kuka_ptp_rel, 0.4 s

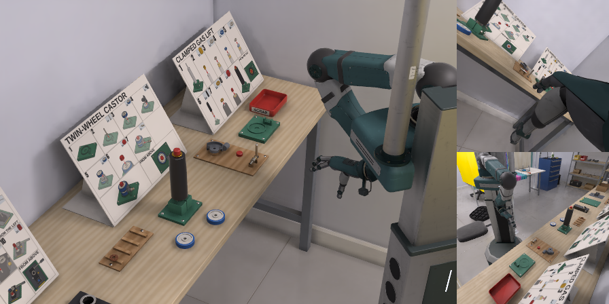R joints -36 93 137 -115 3, 280 182 24, 36 30 -88, 74 49 47, 96, tips 15 -12 123, 21 106 124, 4 106 125. Torso joints 782. Base. Camera -1291 923 1374, 78 -21 -59, -27 -96 -1

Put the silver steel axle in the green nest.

PTP_REL {A1 0.01, A2 0.02, A3 0.02, A4 -0.06, A5 0.00}
GRIP(83.1)
SET_index({index_x -4.1, index_y 0.0, index_z 0.0})
SET_middle({middle_x 0.5, middle_y -45.7, middle_z -18.0})
